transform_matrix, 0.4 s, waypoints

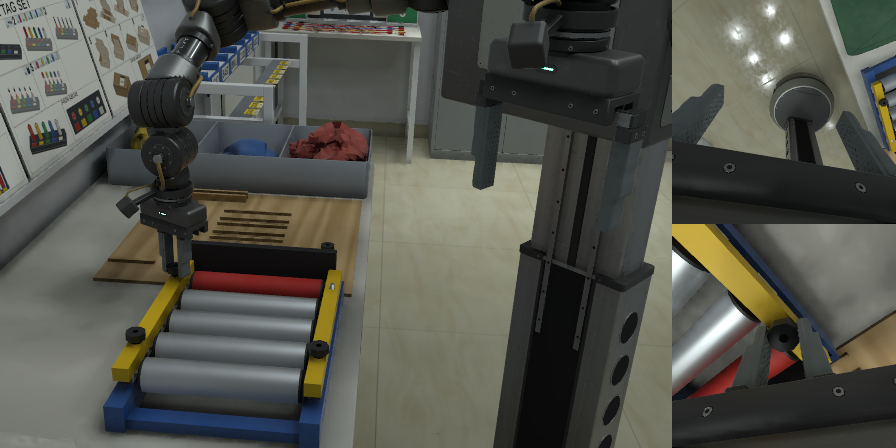R 486 -432 104, 0 0 -100, 24 -97 0, 27. L 563 288 473, 0 0 -100, 0 -100 0, 110. Base. Camera 1097 598 691, -64 -66 -39, -73 68 3
right matrix: 0.970 0.244 0.001 0.486 0.244 -0.970 -0.003 -0.432 0.000 0.003 -1.000 0.104; gripper: 0.027
left matrix: 1.000 0.001 0.001 0.563 0.001 -1.000 0.000 0.288 0.001 0.000 -1.000 0.473; gripper: 0.110
base: 0.000 0.000 0.000

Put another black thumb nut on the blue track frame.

right matrix: 0.765 -0.644 -0.001 0.486 -0.644 -0.765 -0.002 -0.432 0.000 0.002 -1.000 0.101; gripper: 0.000
left matrix: 1.000 0.000 0.000 0.564 0.000 -1.000 0.000 0.288 0.000 0.000 -1.000 0.472
